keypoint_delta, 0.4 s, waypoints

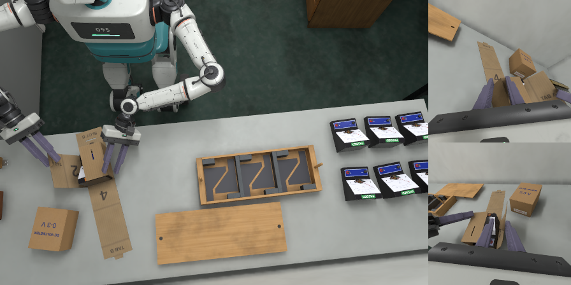R -567 1066 209, 47 61 -64, -88 32 -34, 32. L -379 1131 187, -36 49 -79, -76 -64 -5, 35. Base. Camera 1227, 0 97 25, 100 0 0

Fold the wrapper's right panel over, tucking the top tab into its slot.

R561494517505506514516499507 L500506500504505500497499500 B500500500
